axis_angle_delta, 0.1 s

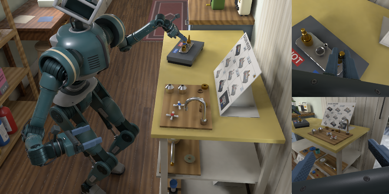R 333 -398 183, 52 85 -7, 84 -50 23, 110. L 359 589 148, 64 39 -66, 52 -85 0, 11. Base. Camera 899 -1010 952, -37 71 -60, 90 44 -5

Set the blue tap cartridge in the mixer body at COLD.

right position: 0.0 0.0 0.0
left position: -0.3 0.6 -0.2; rotation: 0.36 0.47 0.81 0.9; gripper: 0.0
